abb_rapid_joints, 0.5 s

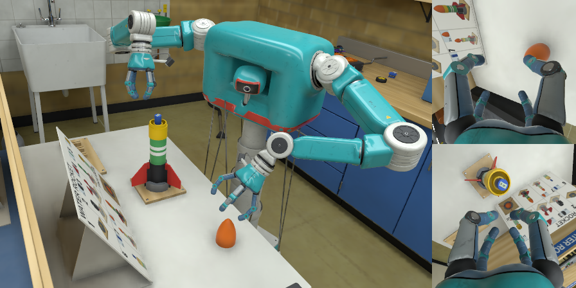R joints 69 51 -41 116 84 -96 75, 440 -151 1095, 22 25 -94, 98 -5 21, 31, tips 0 -22 123, 22 0 123, 0 23 123, -22 0 123. L joints 41 69 -58 125 -136 54 -91, 450 242 911, 52 -29 -80, -84 -34 -42, 85, tips 0 49 123, 49 0 123, 0 -49 123, -49 0 123. Torso joints 484. Base. Camera 1067 689 1512, -67 -56 -48, -67 74 9
T_ROB_R: MoveAbsJ [68.6,51.1,-41.3,116.0,83.5,-95.8,75.3], vmax, fine, tool0;
T_ROB_R: g_MoveTo 31.4;
T_ROB_R: Set_thumb [0.0,-22.1,123.3];
T_ROB_R: Set_index [22.4,0.0,123.2];
T_ROB_R: Set_middle [0.0,22.6,122.9];
T_ROB_R: Set_ring [-22.1,0.0,122.9];
T_ROB_L: MoveAbsJ [41.2,69.1,-57.9,125.4,-135.6,53.7,-91.3], vmax, fine, tool0;
T_ROB_L: g_MoveTo 85.1;
T_ROB_L: Set_thumb [0.0,49.5,123.3];
T_ROB_L: Set_index [49.4,0.0,123.0];
T_ROB_L: Set_middle [0.0,-49.1,123.1];
T_ROB_L: Set_ring [-49.4,0.0,123.3];
Set_torso [484.5];
Set_base [0.0,0.0,0.0];

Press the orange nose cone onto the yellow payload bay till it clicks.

T_ROB_R: MoveAbsJ [57.6,65.3,-33.9,116.5,67.6,-86.0,89.4], vmax, fine, tool0;
T_ROB_R: g_MoveTo 31.1;
T_ROB_R: Set_thumb [0.0,-22.2,123.3];
T_ROB_R: Set_index [22.5,0.0,123.2];
T_ROB_R: Set_ring [-21.7,0.0,122.9];
T_ROB_L: MoveAbsJ [33.9,73.6,-58.1,131.6,-141.3,50.6,-89.5], vmax, fine, tool0;
T_ROB_L: g_MoveTo 85.6;
T_ROB_L: Set_thumb [0.0,49.7,123.3];
T_ROB_L: Set_index [49.7,0.0,123.0];
T_ROB_L: Set_middle [0.0,-49.4,123.1];
T_ROB_L: Set_ring [-49.7,0.0,123.3];
